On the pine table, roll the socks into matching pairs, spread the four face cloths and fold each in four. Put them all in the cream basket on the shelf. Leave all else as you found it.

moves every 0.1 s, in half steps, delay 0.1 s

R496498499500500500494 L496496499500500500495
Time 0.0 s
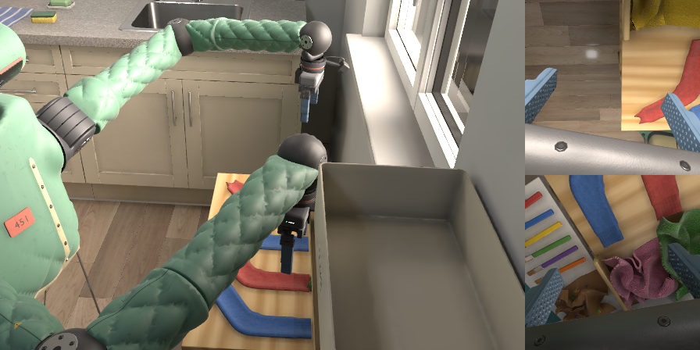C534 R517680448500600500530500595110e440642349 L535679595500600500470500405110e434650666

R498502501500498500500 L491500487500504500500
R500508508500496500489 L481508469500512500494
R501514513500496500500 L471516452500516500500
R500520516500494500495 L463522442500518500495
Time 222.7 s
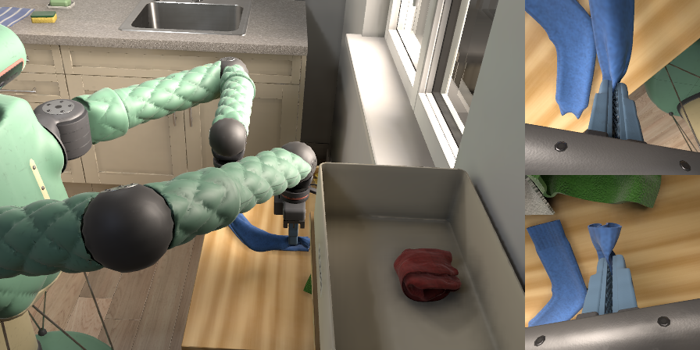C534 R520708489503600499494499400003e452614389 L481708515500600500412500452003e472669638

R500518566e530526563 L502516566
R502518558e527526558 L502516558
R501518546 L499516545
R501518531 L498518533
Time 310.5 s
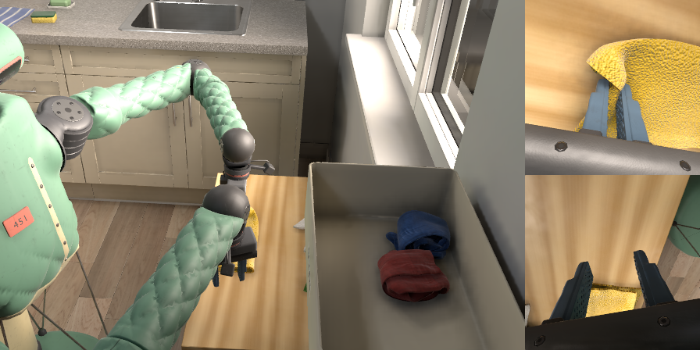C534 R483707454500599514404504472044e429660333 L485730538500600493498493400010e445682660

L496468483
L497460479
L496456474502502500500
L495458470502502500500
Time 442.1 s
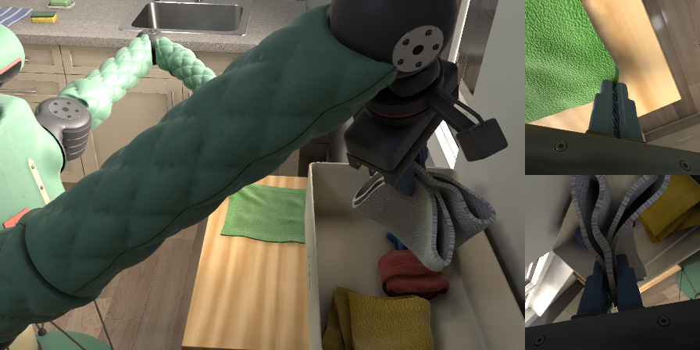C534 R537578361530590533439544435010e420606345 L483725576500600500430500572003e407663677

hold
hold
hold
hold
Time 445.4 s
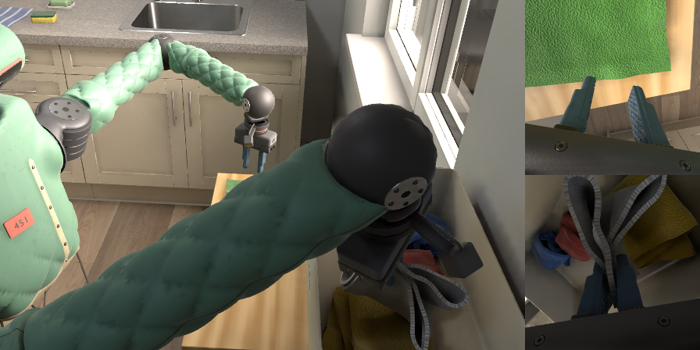C534 R534607360524591533445541427010e414624330 L496717577495600501412495547036e418666674

R497498497498500501500
hold
hold
hold
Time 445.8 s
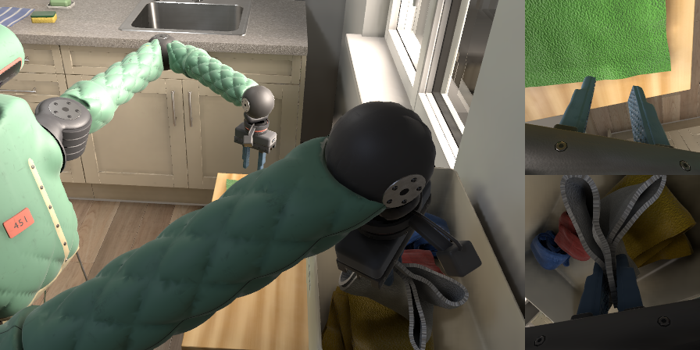C534 R534607359524591532444540427010e414624330 L496717577495600501412495547036e418667674

hold
R494496499
hold
hold
hold
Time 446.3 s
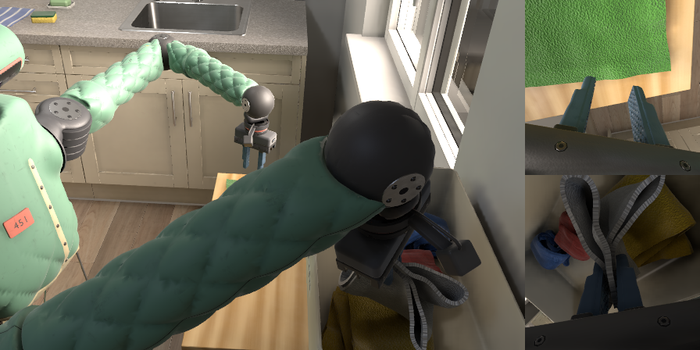C534 R534607359524591532444540427009e414624330 L496717577495600501412495547036e418667674

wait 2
R491508487 L539496493500490500500
R485520476496500501500 L579496486500480500497
R485528468495500503500 L599496481501474502500
R484530471495498505500 L599496481502474500500e590528458
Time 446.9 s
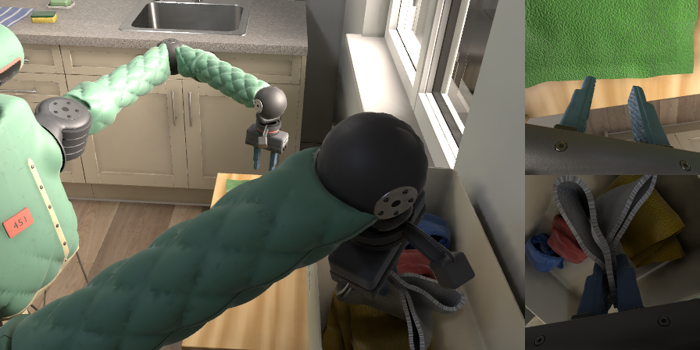C534 R533610356524592531444539427009e413625328 L506717575494600500408495539033e425669672

R482528479495498505500 L590494485502476500500
R479528485495500503500 L579492486502476500500
R479530487495500503500 L564494489502474500500
R482530489495500503500 L549496491502476499500
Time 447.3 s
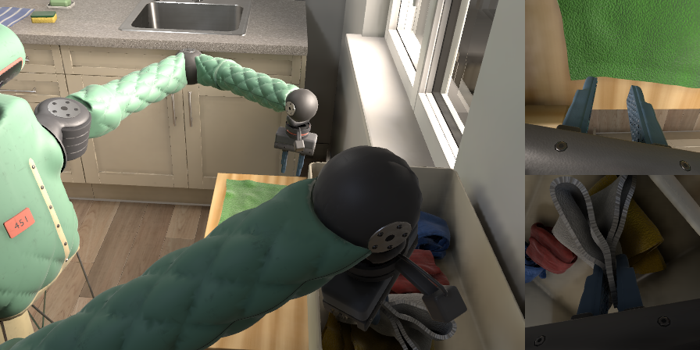C534 R530617353522593529443536426009e410628325 L525717572492600500403492521033e440674664

R487520493495500503500 L528496496502486499500
R493506496
R496498499 L498496500
hold
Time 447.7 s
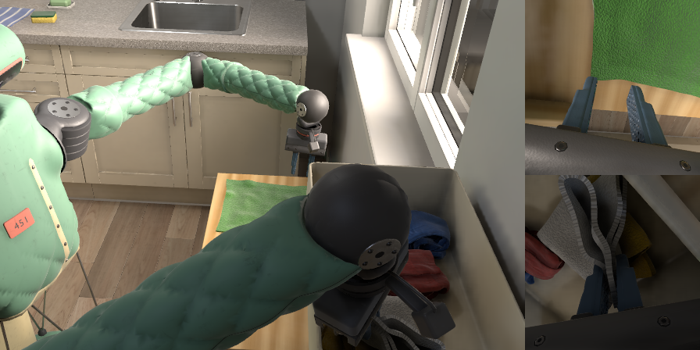C534 R528620351521594527443534425009e407630322 L530717572493600501401493513033e445676661

hold
hold
R499500498
hold
R497498497
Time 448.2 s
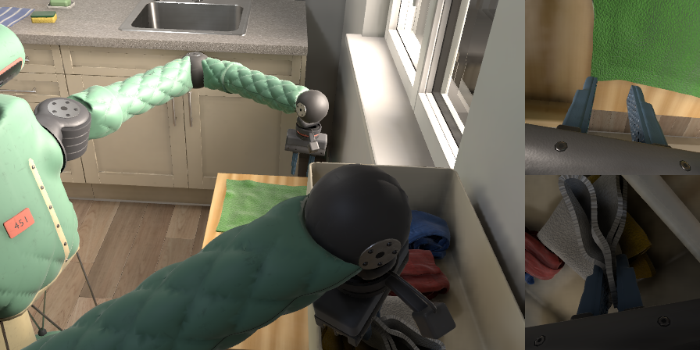C534 R529621351521594527443534425009e407630322 L530717571493600501401493513033e446676661

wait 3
R497496497500500500512
R497494497500500500526
R495490495
R493486494500500500512
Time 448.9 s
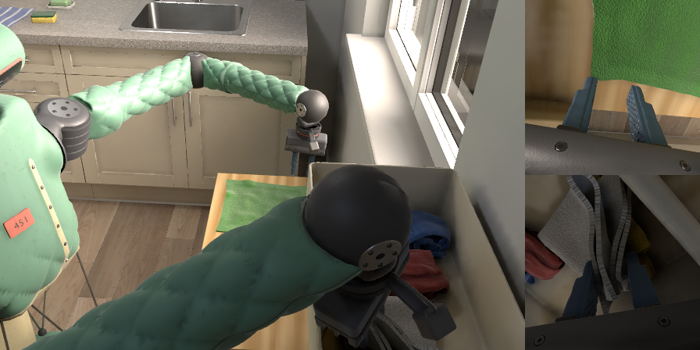C534 R529620351521594527443534425036e407630322 L530717572493600501401493513033e445676661

R491484494
R490480491500500500504
R489468487
R487456485
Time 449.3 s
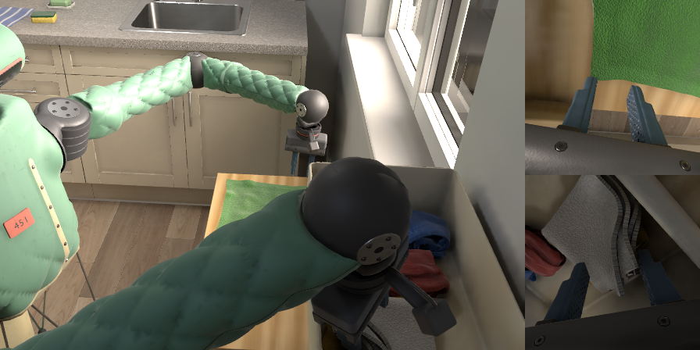C534 R528617350521594527443534425052e407629323 L530717572493600501401493513033e445676661

R485446484
R484440488e513468522
R484436506498506501500e507444529
R485430527493510504500e507430539
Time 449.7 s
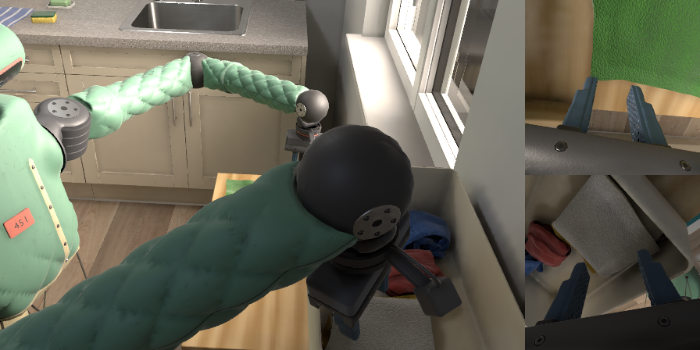C534 R526607347521594527443534425052e407624325 L530717572493600501401493513033e445676661

R485430546492514506500e506424545
R486440550492514506500e508434543
R488464532
hold
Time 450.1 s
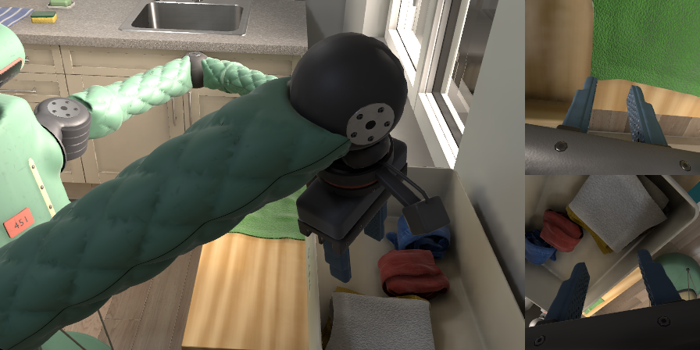C534 R523593356519596520435527429052e406607333 L530717572493600501401493513033e445676661

hold
hold
R491496529498508501500e509490513
R485492560497514505497e501470521
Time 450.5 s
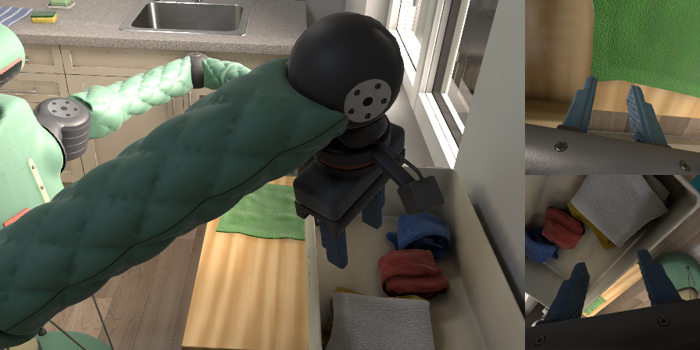C534 R523593356518596520434527430052e405606333 L530717571493600501401493513033e446676661

R483490580494516507500e504466526
R482492582494516507500e512474526
R484496583497516505500e520482528
R485498585497516505500
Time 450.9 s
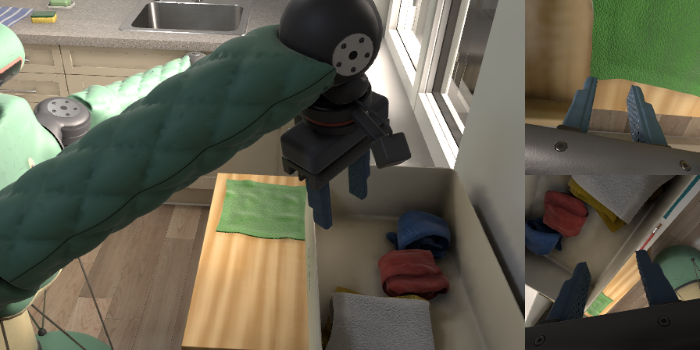C534 R520592371516598514426522436049e404600335 L530717572493600501401493513033e445675661

R485496589497514505500
R482494592496514507497
R481494594496516507500e518462544
R482496592496516507500e510450550
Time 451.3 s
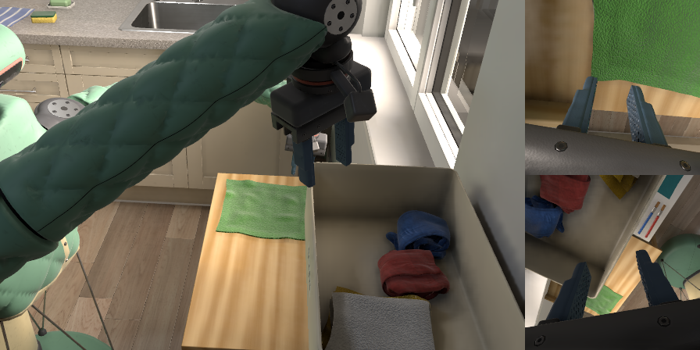C534 R518592390513599510419517444049e406596341 L530717571493600501401493513033e446676660

R481496586497516505500e513458548
R480500582497516505500
R481504580497514505500
R480510575499510506500
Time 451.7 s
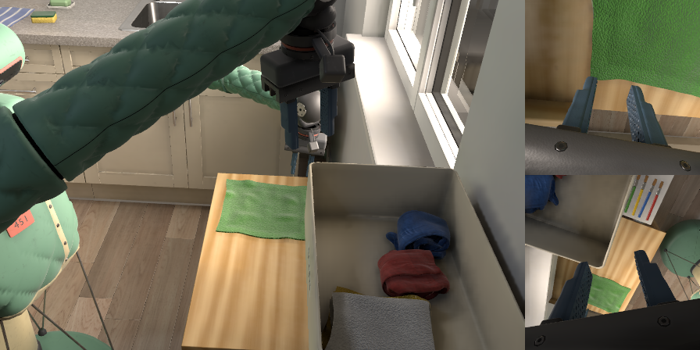C534 R514592409510599505412511454046e407586349 L530717572493600501401493513033e446676660

R475518578499508504500
R473526578499508504500
R470538579499510504500
R474546574499510504500
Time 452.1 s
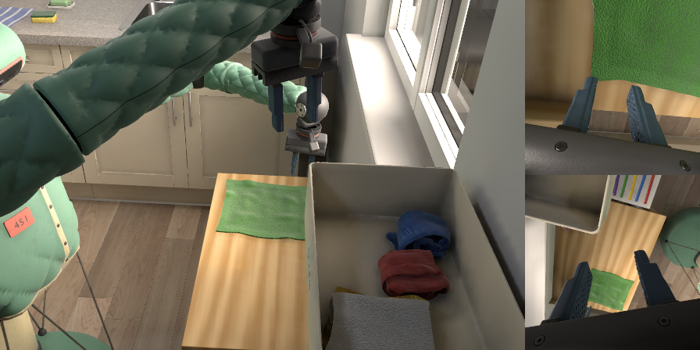C534 R509597428506600503408507461046e410583355 L530717571493600501401493513033e446676660

R474552572499510504500
R475556570499508506500e526500529
R477560569499508506500
R482560566499510504500
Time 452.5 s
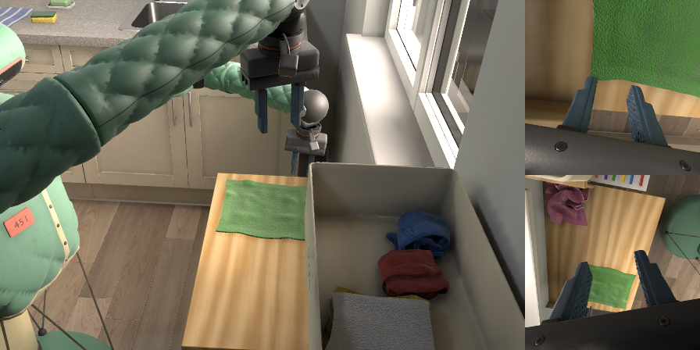C534 R505609443503600501405503468046e412583360 L530717572493600501401493513033e446676660

R487560563499510504500
R490558557499508504497
R495560554501508504500
R499564553501506502496
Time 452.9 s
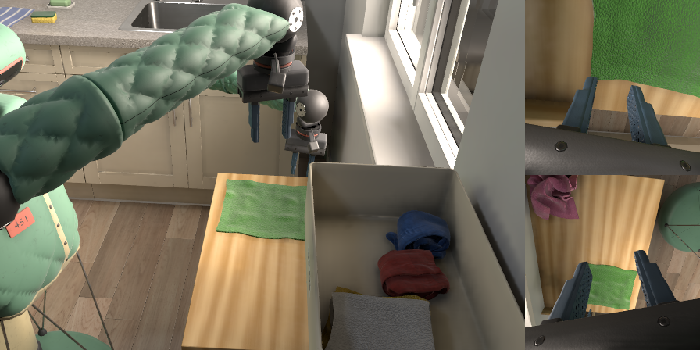C534 R503620455500600499404500473046e416583363 L530717572493600501401493513033e446676660

R505568547500504500500
R505574547500504500500
R508576545502506500500
R508580543502506500497
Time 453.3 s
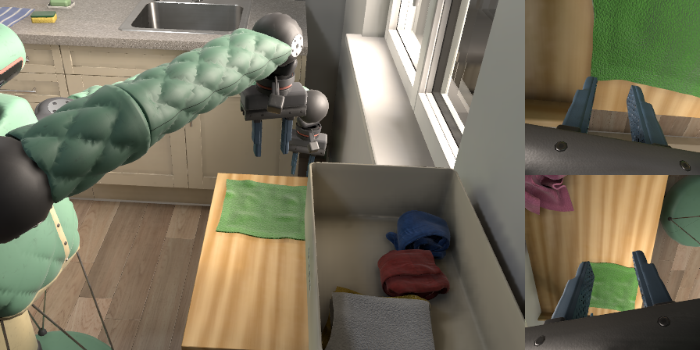C534 R504635466499600499403499477042e423586368 L530717572493600501401493513033e446676660

R510584542500504500500e547528536
R511586540500504502500e549530537
R511584538500504500500e549534537
R513588538500506500497e551540537
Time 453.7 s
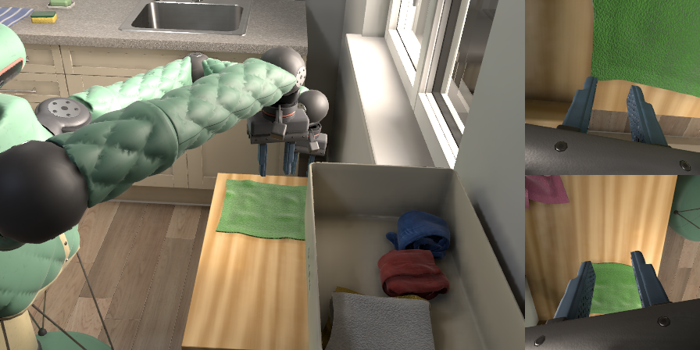C534 R507655476498600500402498481039e433592375 L530717572493600501401493513033e446676660

R513586538e552542539
R516580537502504500500e550542539
R515582539502504500500
R517576539500506500497
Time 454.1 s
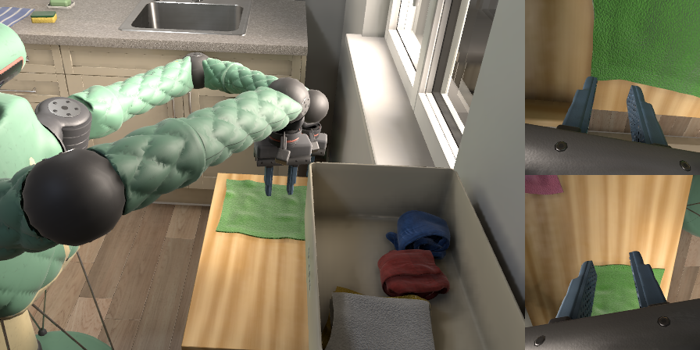C534 R511674484497600500401497485036e442599382 L530717572493600501401493513033e446676660

R517570541500506502500
R516568543
R520562546500504500500
R523558551500504500500
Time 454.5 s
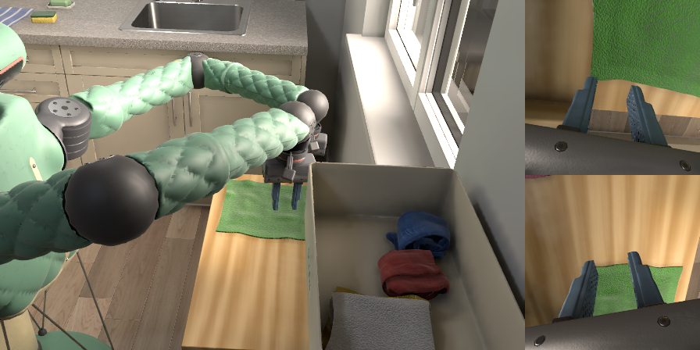C534 R514688492496600500401496488033e448605389 L530717572493600501401493513033e446676660

R528556556502504500500
R531554557502504500500
R533552558500504502500
R533550558500504502500
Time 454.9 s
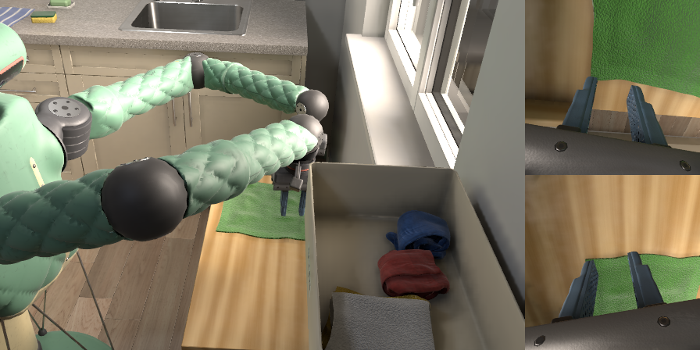C534 R520701504495600500401495491033e456613401 L530717572493600501401493513033e446676660

R531546551500504500500
R526544543500504500500
R521538532500504500500 L500502498500496500500
R513536524 L505508497500494500500
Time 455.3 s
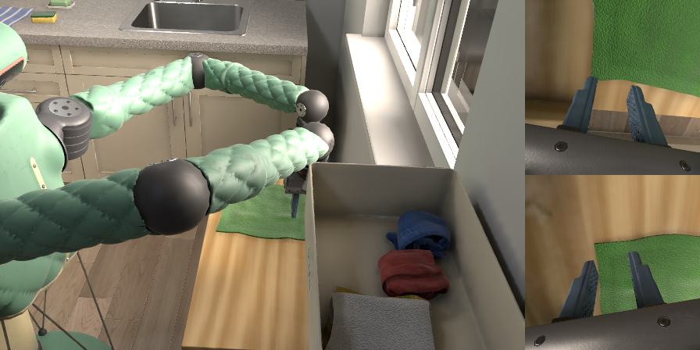C534 R528711515493600500400493494033e462621414 L530717572493600501401493513033e446676660

R507534514502502500500 L509514496500494500500
R504528507 L509516496500494500500
R501522502 L509514498500494498500
R498518501 L507510498500494498500
